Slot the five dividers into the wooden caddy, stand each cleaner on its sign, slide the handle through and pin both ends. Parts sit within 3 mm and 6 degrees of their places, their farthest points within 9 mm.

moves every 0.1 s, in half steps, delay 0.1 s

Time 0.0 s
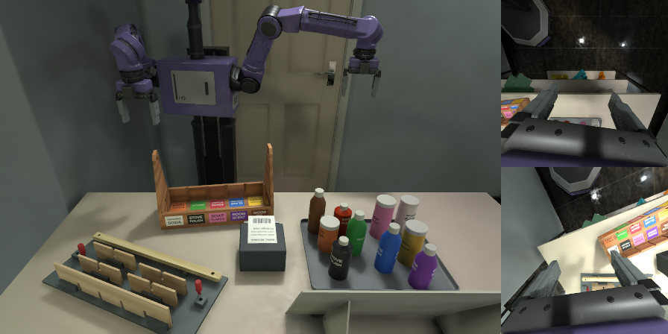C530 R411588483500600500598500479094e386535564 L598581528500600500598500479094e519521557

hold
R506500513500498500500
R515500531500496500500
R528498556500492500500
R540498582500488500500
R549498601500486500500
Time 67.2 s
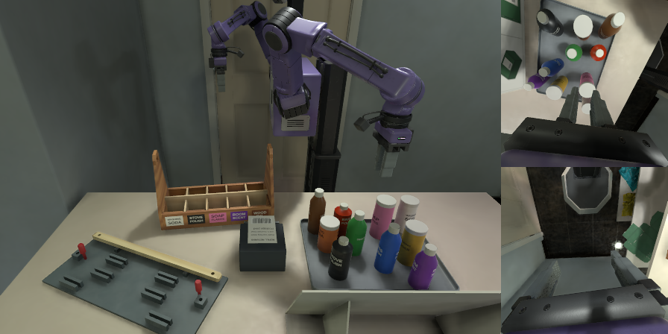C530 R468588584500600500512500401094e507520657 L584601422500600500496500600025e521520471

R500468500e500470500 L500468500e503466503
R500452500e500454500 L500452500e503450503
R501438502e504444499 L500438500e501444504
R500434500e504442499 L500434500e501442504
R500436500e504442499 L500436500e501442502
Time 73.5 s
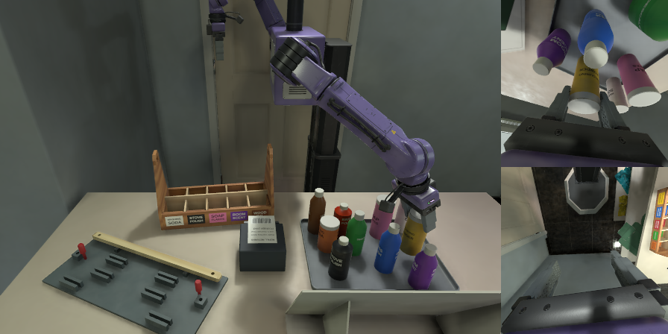C530 R468556584500600500512500401094e507488657 L604619401541590513469500595051e522531440

L479356506
L455366510
L430382517
L401410526
L378438530
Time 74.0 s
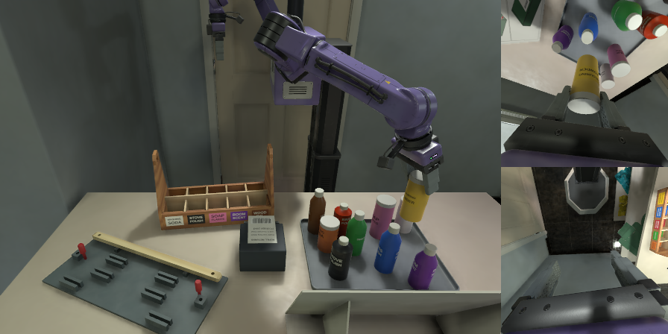C530 R468556584499600500512500401094e507488657 L595594403541590513469500595051e511518448

R499500502 L362468532502498499500
L356490534
R500500500 L356508536502498499500
L357518538
L357522538500498500500
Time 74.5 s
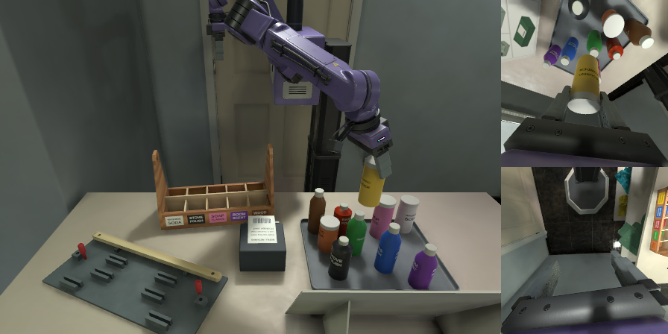C530 R468556584500600500512500401094e507488657 L567591409542590513468500595051e493513462

L357524540
L356524542
L357524546
L358524550502498501500
L361524553
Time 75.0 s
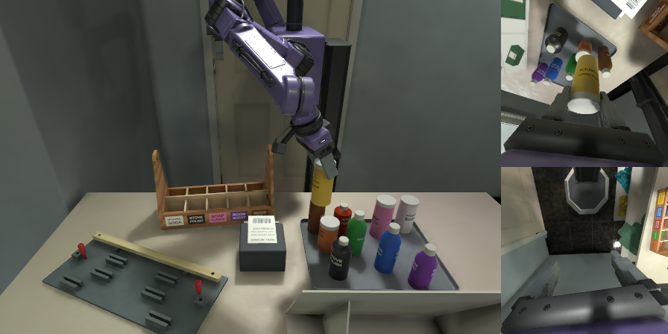C530 R468556584500600500512500401094e507488657 L539595417542590513468501595051e481512478

L363526559e459508582
L366526564500498500500
L371526573
L375526581500498500500
L385524594
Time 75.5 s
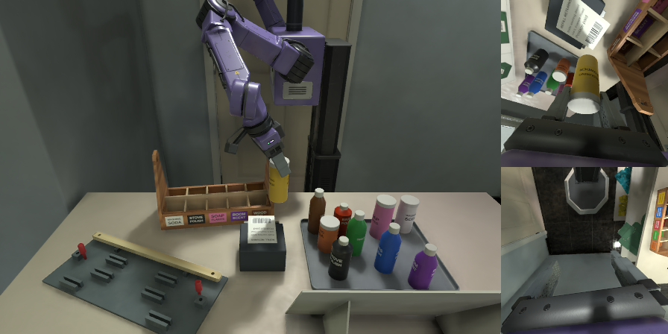C530 R468556584500600500512500401094e507488657 L513600429541590514467501594051e474513495

L399524605502496499500
L426522622
L454520633e507490614
L489516640e520482617
L518516638500498500500e538464599
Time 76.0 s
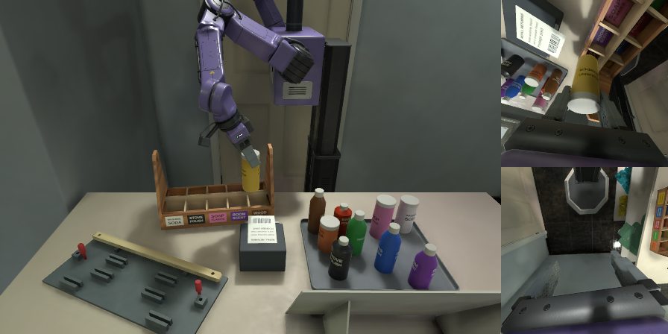C530 R468556584500600500512500401094e507488657 L498605452541590515466500594051e473511516

L532524622e545452564
L533536597e541450526
L523542560e524466495
L511540530e509482479
L501528512
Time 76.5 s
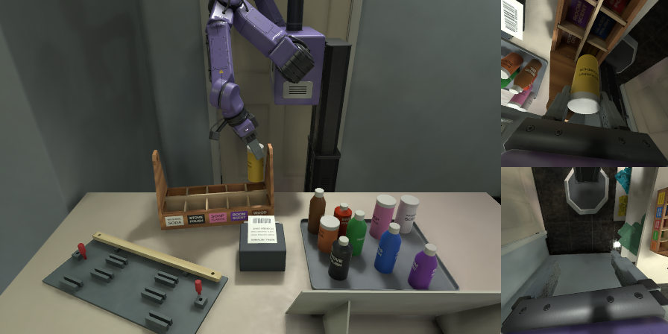C530 R468556584500600500512500401094e507488657 L504611470541590515465501594051e480504522

hold
hold
hold
hold
hold
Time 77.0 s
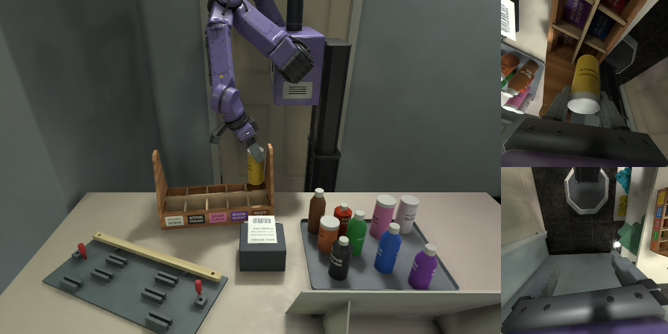C530 R468556584500600500512500401094e507488657 L503613471541590515465501594051e479504521

L499518498501500502500
L499538498499500504500
L502562499
L502576499
L502578499
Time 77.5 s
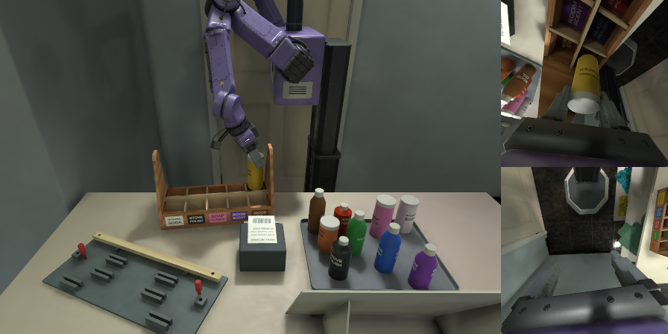C530 R468556584500600500512500401094e507488657 L504621471540591515465500594051e476507516

L500574500
L500560500
L500544500
hold
L500512500
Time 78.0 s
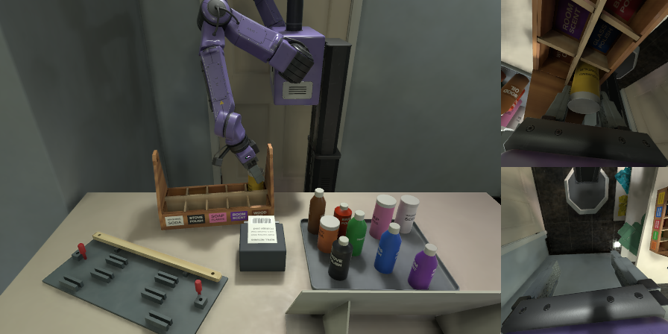C530 R468556584500600500512500401094e507488657 L504633470540591515465500594051e471514509

hold
L501500502
hold
hold
L500500500500498500511
hold
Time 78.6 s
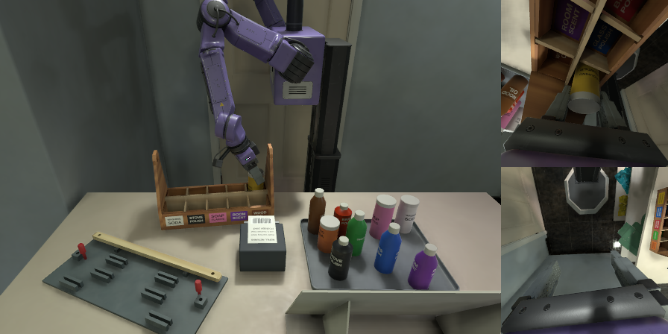C530 R468556584500600500512500401094e507488657 L504633471540591515465500594062e471514509

hold
hold
L500496500
L500472500
L499444498
L496412487
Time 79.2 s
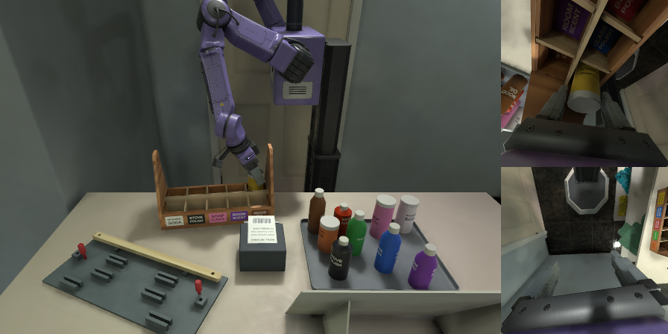C530 R468556584500600500512500401094e507488657 L503631470539591515464500593062e472512511

L493396469501498502500e537448535
L482402436501496502500
L477420405499492504500
L486444382497490505500
L506458374498488507500
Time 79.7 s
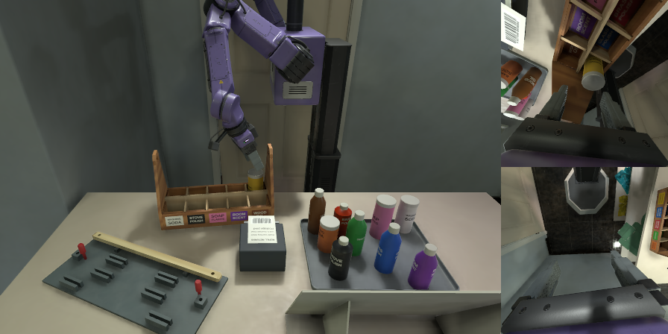C530 R468556584500600499512500401094e507488657 L501614460537592516462500592062e477505510

L545466388496488507500
L582466408496486507500
L612464433495488505500
L629466449495488505500
L636470460495490505500
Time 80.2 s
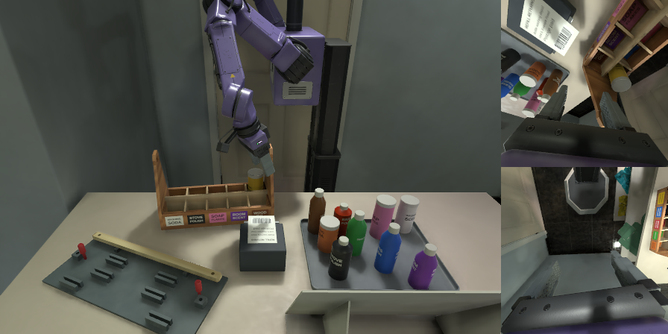C530 R468556584500600500512500401094e507488657 L513606441531594517454499589062e482502494

L638478466495488505500e537486433
L638490468495490505500
L635508471495490505500
L612532477497492503500
L583554485498494501500
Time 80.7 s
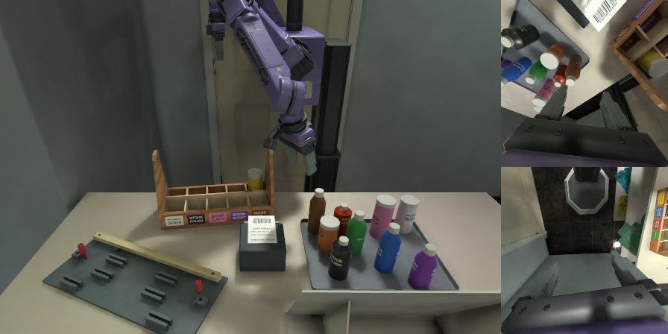C530 R468556584500600500512500401094e507488657 L539604434525595517447499585062e491500479

L547558491
L520550497
L506532498
L501516502498500501500
L502506501
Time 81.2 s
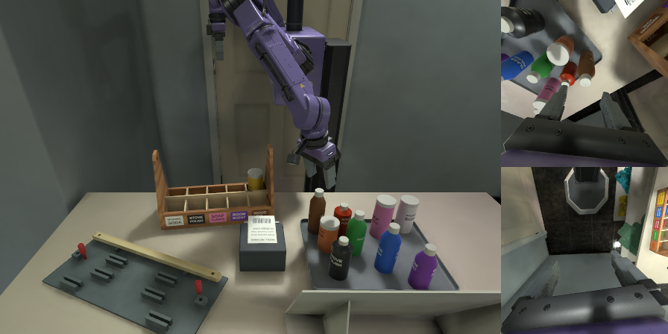C530 R468556584500600500512500401094e507488657 L547613432525595517446499584062e494504470

hold
L502500499
hold
L500502500500500500481
L500512500
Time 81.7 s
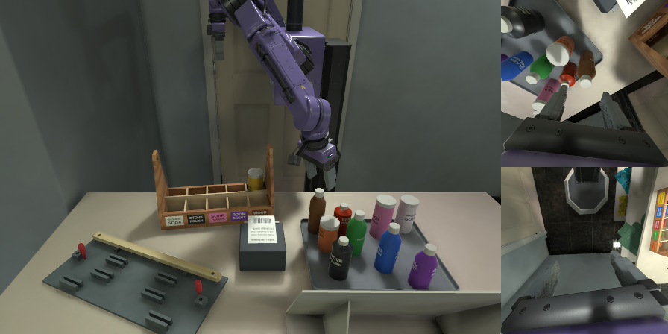C530 R468556584500600500512500401094e507488657 L547614432524596516445500584062e494504470

L502524499499500498500
L502538499
L500544500
L498546501
L500542500
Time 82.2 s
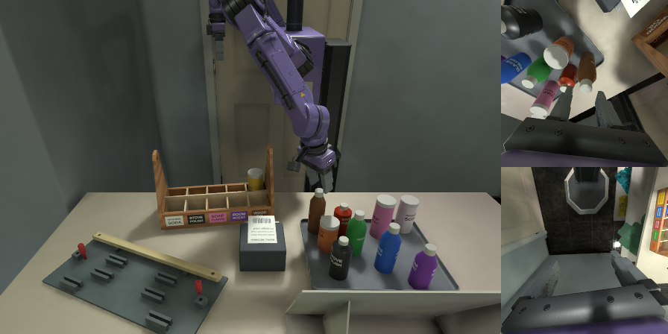C530 R468556584500600500512500401094e507488657 L547620432525595516445500584043e495507466

L500530500
hold
hold
hold
hold
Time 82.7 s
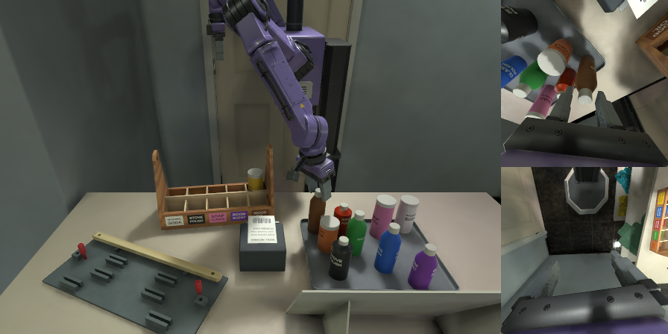C530 R468556584500600500512500401094e507488657 L547624432525595516445500584043e495509463

L500500500500500500460
L500500500500500500460
L501500502500500500460
hold
L501494502
L500472500
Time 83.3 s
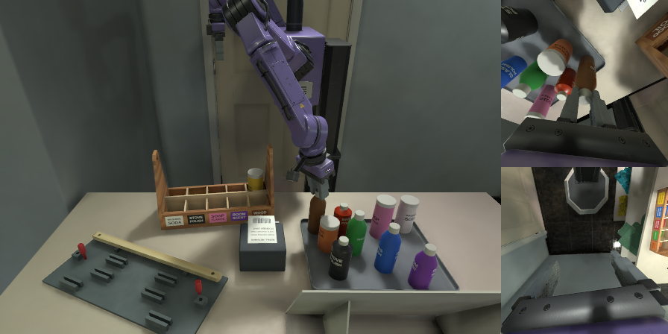C530 R468556584500600500512500401094e507488657 L547624432525595516446501584024e495509463

L500444500
L489410499
L475388499
L445384495500498500500
L415394493
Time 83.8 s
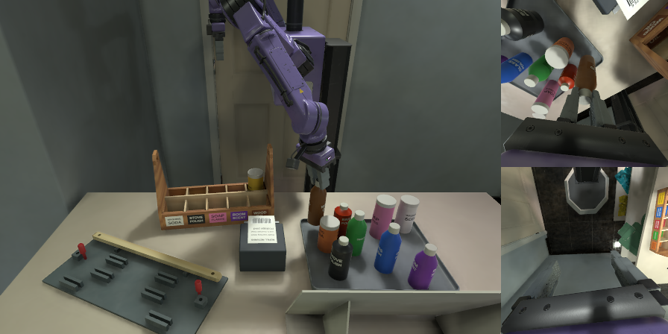C530 R468556584500600500512500401094e507488657 L545611432525595516446500584024e492502474

L387420490
L370444487500498500500
L358466490
L356480497500496500500
L363488524
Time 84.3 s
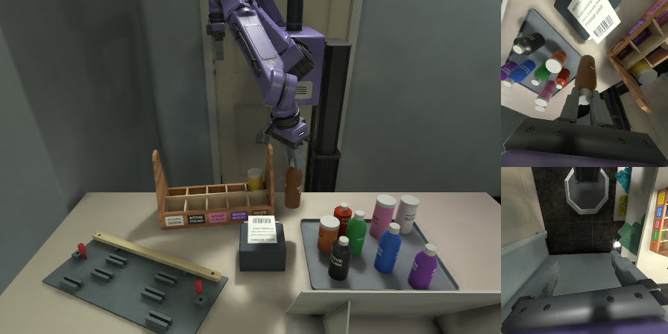C530 R468556584500600500512500401094e507488657 L522597430525595517444500583024e486500489

L380492554498496501500
L418496594
L459502620e495488609
L492514619500498500500
L505528600
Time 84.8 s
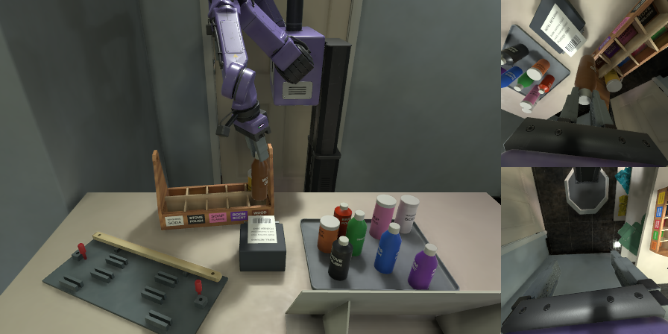C530 R468556584500600500512500401094e507488657 L504597443524596516443501582024e483498507

L508538564502498499500
L503538534502498499500
L501528512
hold
hold
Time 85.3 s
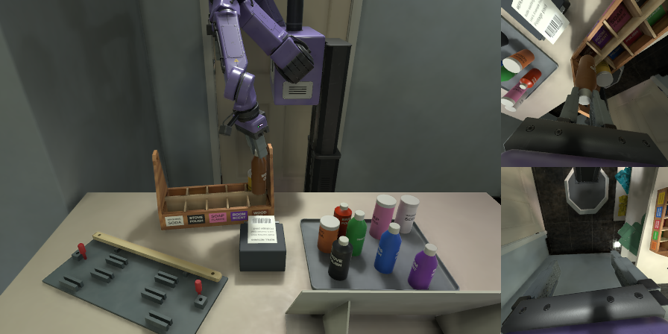C530 R468556584500600500512500401094e507488657 L505603454525595517442501581024e482499510

hold
hold
hold
L498516501
L499536502
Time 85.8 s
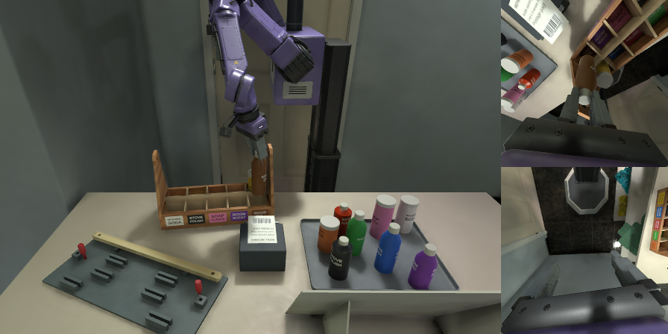C530 R468556584500600500512500401094e507488657 L505603454524596517442501581024e482499510

L499560502
L501574502501500502500
L500578500
L500574500e476536457
L500558500
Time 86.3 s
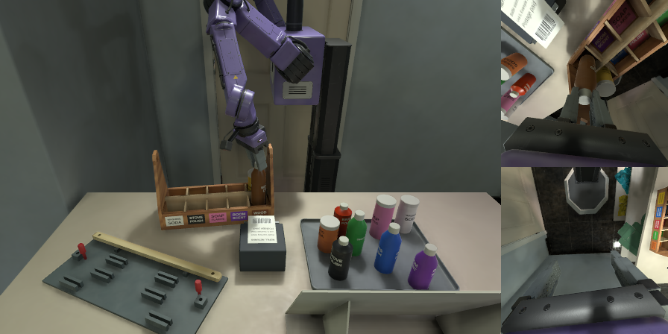C530 R468556584500600500512500401094e507488657 L505616454524596517442500581024e478505501

L501542502
hold
L501510502
hold
hold
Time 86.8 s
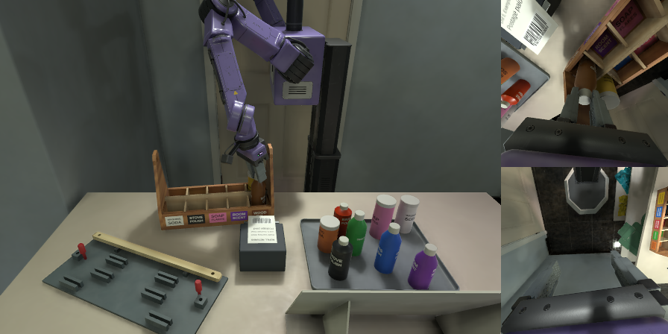C530 R468556584500600500512500401094e507488657 L504623454524596517442500581024e476508498

hold
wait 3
L502500499498500501540
L502500499500500500540
L500500500500500500540
L500500500500500500510
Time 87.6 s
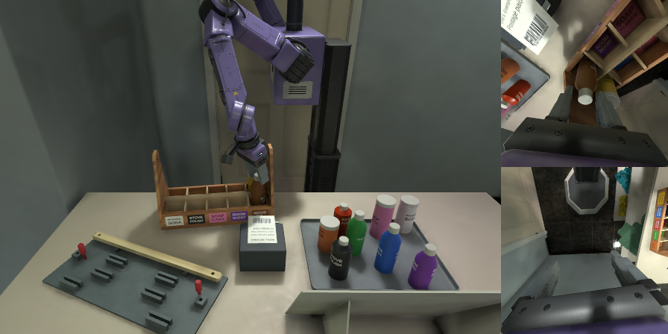C530 R468556584500600500512500401094e507488657 L505623454524596517442500581064e476508498

hold
hold
L500486500
L501462498
L509446479497502503500
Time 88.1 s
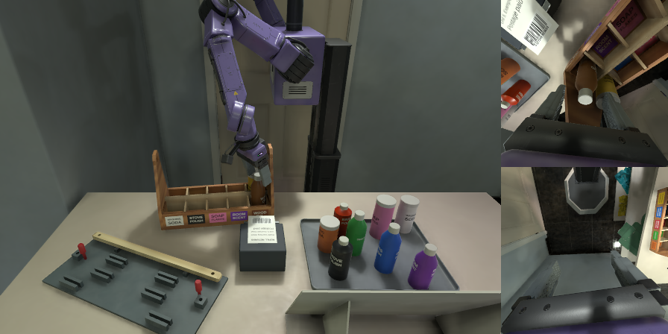C530 R468556584500600500512500401094e507488657 L505623454524596517442500581070e476507499

L524444445494508508500
L540456412492512515500
L549472387489516520500
L559484376488516522500
L569492375486518523500e556488395
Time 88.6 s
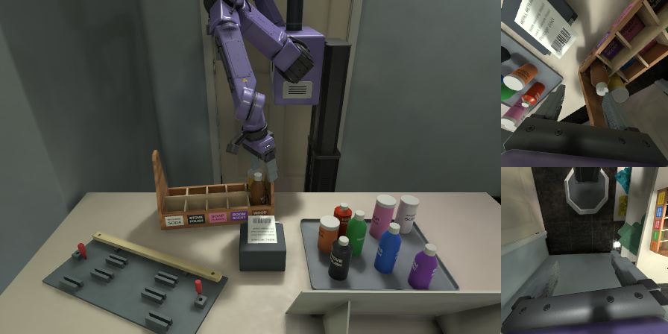C530 R468556584500600499512500401094e507488657 L509614443518598512446500584070e481502494

L582494386486518523500
L597494402486520523500
L609496422486520525500
L621500441488520524500
L626514454488518524500e607500414
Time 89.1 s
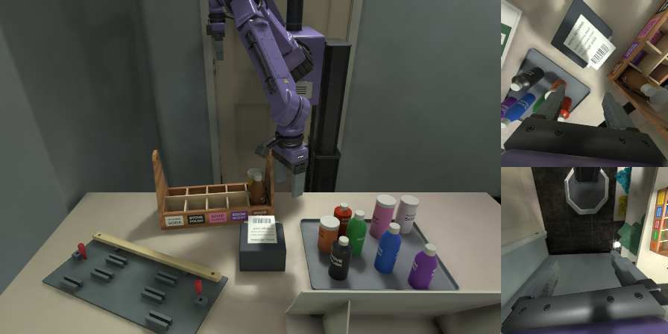C530 R468556584500600500512500401094e507488657 L528612420501600501458499591070e501498470

L625532465489516522500e585528412
L606550472491514519500e557554413
L576566481493512512500e534568422
L546570487496508507500e523562440
L523560494
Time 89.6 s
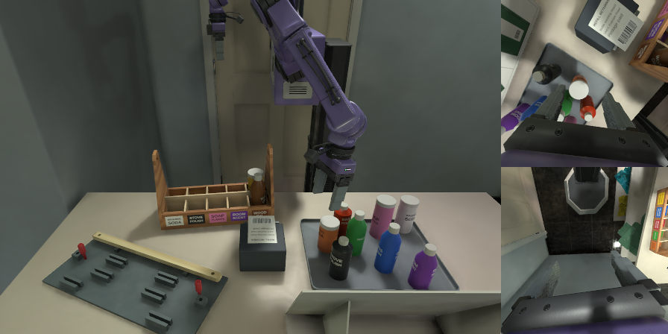C530 R468556584500600500512500401094e507488658 L549620414487599496468499595070e513507454

L510542497
L504522501
hold
hold
hold
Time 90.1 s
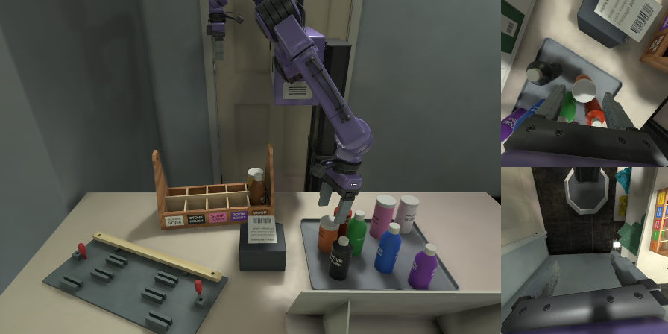C530 R468556584500600500512500401094e507488657 L551627413486599496469500595070e515510451

L501514502500498500500
L502528501
L502544501
L500550500
L498552501e506536478
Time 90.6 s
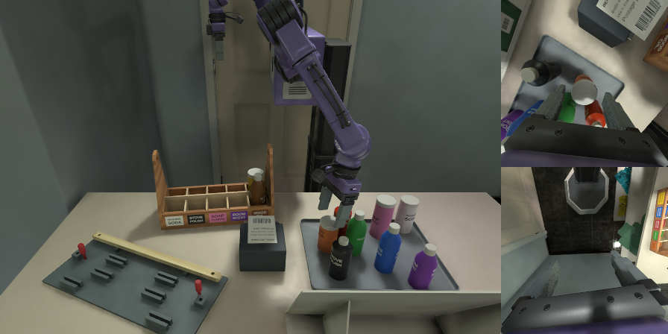C530 R468556584500600500512500401094e507488657 L551633413486599496468500595070e517513448

L498548501e497538480
L500534500e494530485
hold
hold
hold
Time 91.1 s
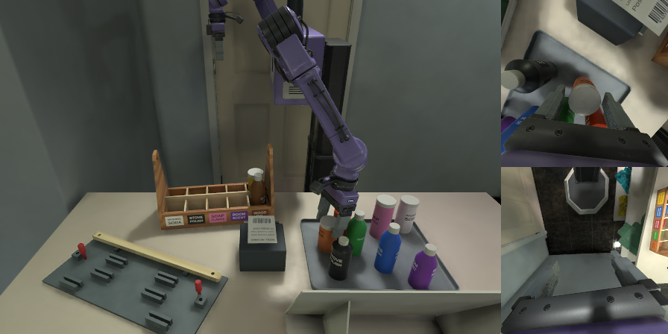C530 R468556584500600500512500401094e507488657 L551639413486599496469500595070e516519446

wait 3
L500500500500500500460
L500500500500500500460
L501500502500500500460
L500500500500500500490
L500484500500500500490
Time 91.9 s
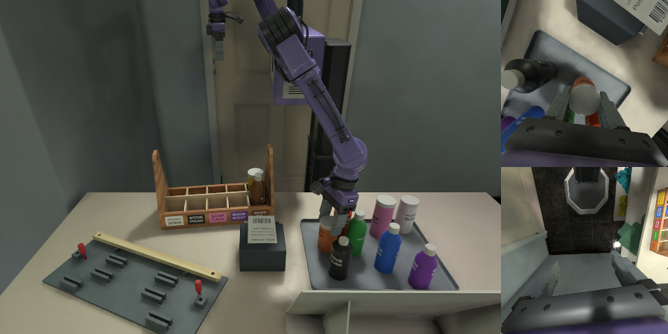C530 R468556584500600500512500401094e507488657 L551639413486599495469500595051e516519446

L500460500500500500490
L495428504
L484400509500502500500
L460388520500506500500
L430392532500508500500
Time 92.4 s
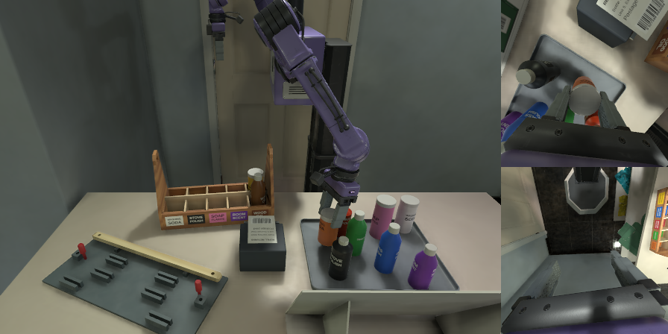C530 R468556584500600500512500401094e507488657 L550630413486599495469500595051e513513450

L405412545500512500500e429434597
L384436553500514500500e429446603
L373458558500516500500e433458602
L367474560500516500500e443466599
L366486562502516501500e448474596
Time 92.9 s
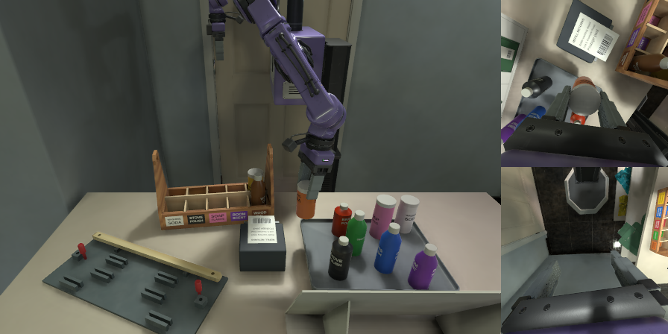C530 R468556584500600500512500401094e507488657 L529613422486599496477501597051e498499472

L366492562502516501500
L364496563502518501500
L364498563500518500500
L362498564500518500500e467494590
L362498564500516500500e469500590
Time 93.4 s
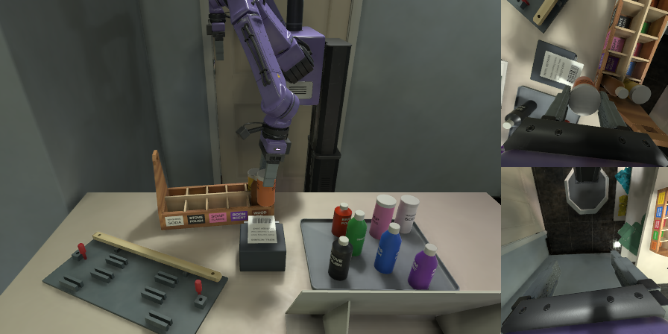C530 R468556584500600500512500401094e507488657 L503612434486599498488501599051e489496490

L362498564501516502500e472504587
L362498564501516502500e477508581
L362498564501518502500e479512574
L361496562501518502500e480514570
L362498564501518502500e480518564
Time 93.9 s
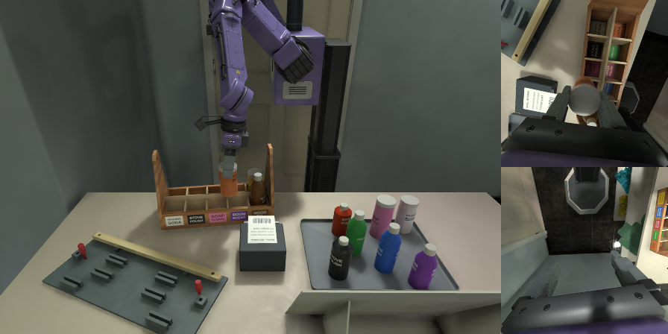C530 R468556584500600500512500401094e507488657 L475611446485599499499501600051e484497507

L362498564501516502500e481522557
L362498564501516502500e481526551
L361500562500516500500e479530543
L372508556500516500500e476534532
L393524549500512500500e472538518
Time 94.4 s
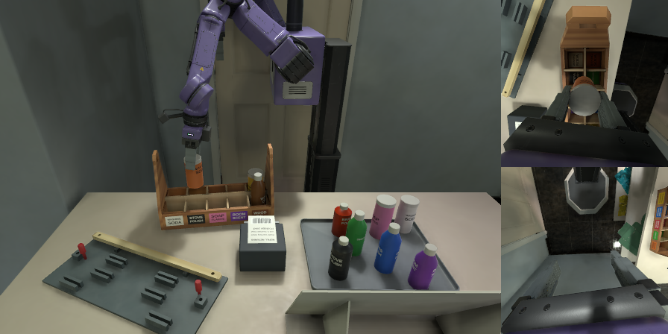C530 R468556584500600500512500401094e507488657 L448611458486599501511501599051e480503517

L423534536501508502500e472536506
L456538521e478530496
L481532507e485520492
hold
L500508500
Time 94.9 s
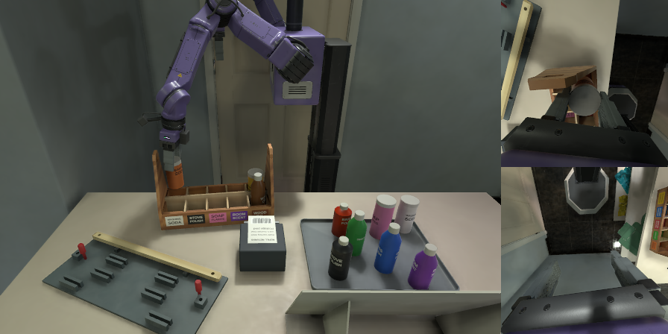C530 R468556584500600500512500401094e507488657 L436618463485599502515501599051e476508517

hold
hold
hold
hold
L498518501502502499500
L498538501
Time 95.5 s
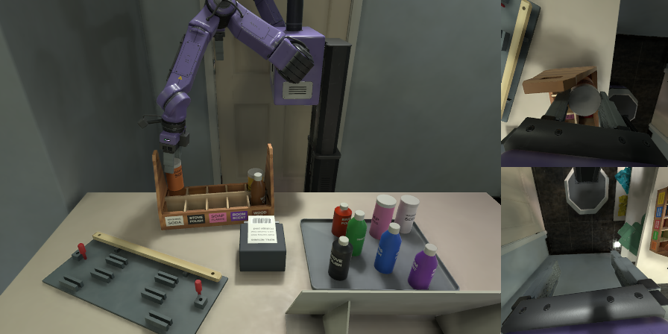C530 R468556584500600500512500401094e507488657 L436618463485599502515501599051e475508517

L499560498
L499574498e474540474
L500578500e472546475
L500574500e475546478
L500560500e482534480
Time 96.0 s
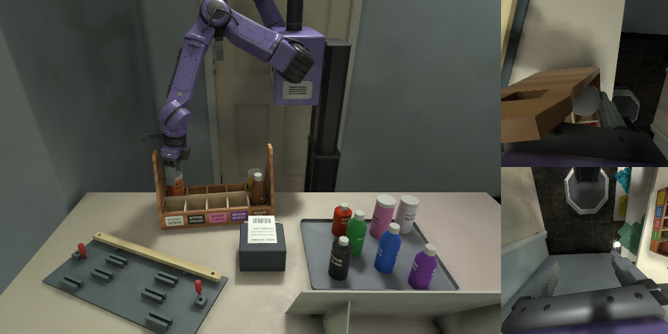C530 R468556584500600500512500401094e507488657 L436632463486599503516500599051e470516512

L502544501e487528485
L502524499e493514491
Le497508497
L500502500
hold
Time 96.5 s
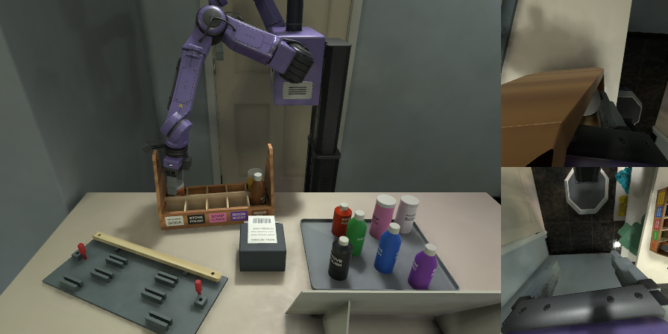C530 R468556584500600500512500401094e507488657 L436638463485599503516500599051e469520510

hold
L501500502500500500516
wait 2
L500500500
L500496500
L502472499
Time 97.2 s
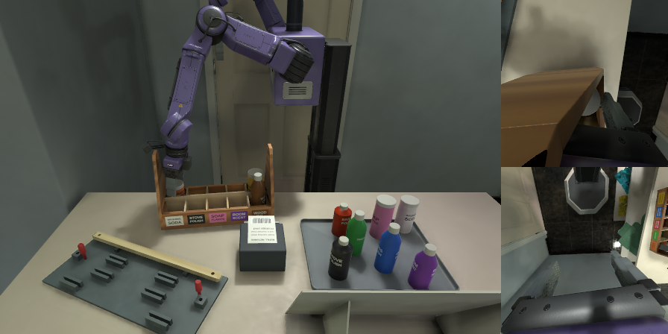C530 R468556584500600500512500401094e507488657 L436638463485599503516500599067e469520510

L509446495500502500500
L538432479501510502500e526448503
L574434461500520500500
L605446446500528500500
L621460437500532500500
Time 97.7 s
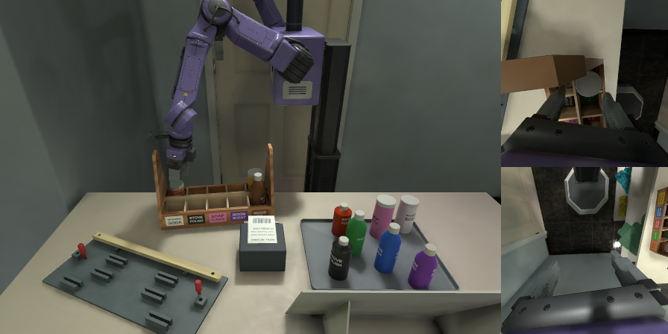C530 R468556584500600500512500401094e507488657 L445627459485599503525500597067e473511509

L631470432500534500500e532458437
L634476431500534500500e529468434
L635478433499534498500e529476434
L636480437499536498500e531480431
L639480440499536498500e531484433
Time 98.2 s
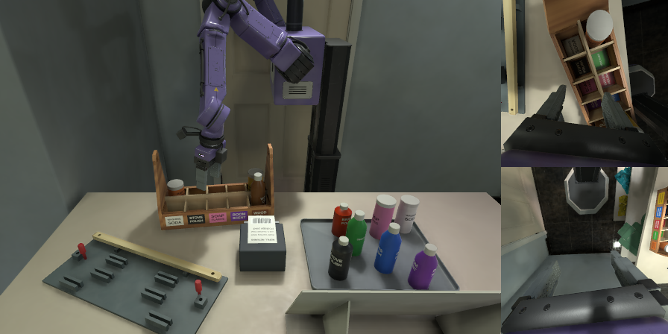C530 R468556584500600500512500401094e507488657 L471622445486599507546500589067e480503496

L640480444502536499500e533486433
L644480449500536500500e534490436
L647482455499536498500
L649480462499536498500
L650480466499536498500
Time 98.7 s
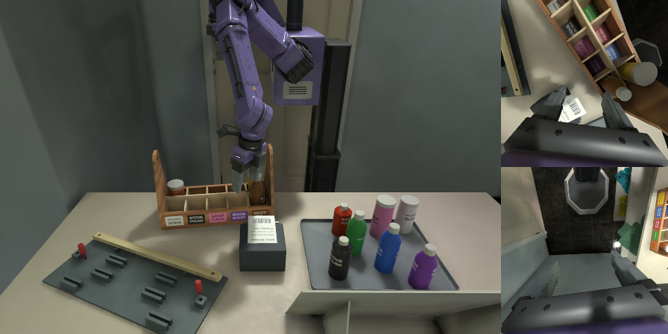C530 R468556584500600500512500401094e507488657 L499618435488599510567500574067e487501483

L650480473499536498500e539500439
L651480476499536498500e540504441
L653480482499536498500e540506443
L652480487499534498500e546508441
L653484488499534498500e549512438
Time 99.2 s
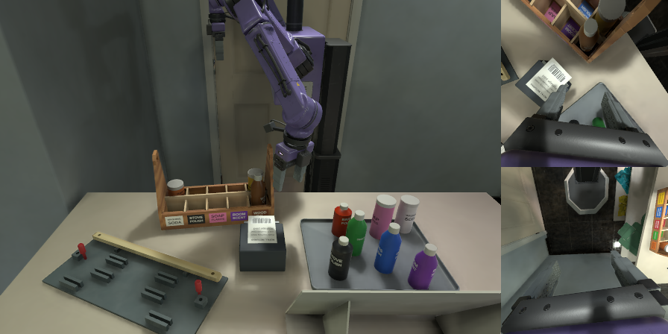C530 R468556584500600500512500401094e507488657 L529614431491599512583500556067e496501471

L653490490499534498500e554518435
L654504492499536498500e559528429
L645520493499534498500e564536426
L619542496499528498500e561544429
L586560495499520498500
